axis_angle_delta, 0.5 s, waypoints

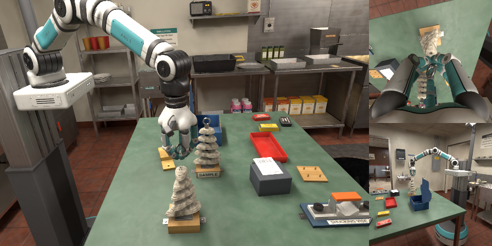R 615 -404 264, 0 0 -100, -44 90 0, 12, tips 0 -11 146, 12 -4 146, 9 12 146, -9 12 146, -13 -4 146. Base. Camera 654 -1022 633, -3 91 -41, 100 1 -5

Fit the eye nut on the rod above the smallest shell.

position: -0.1 -0.1 -3.4; gripper: 0.0; thumb: 0.0 1.3 -0.8; index: -1.7 0.6 -1.1; middle: -1.3 -1.6 -1.3; ring: 1.4 -1.5 -1.3; little: 1.8 0.5 -1.2
base: 0.0 0.0 0.0
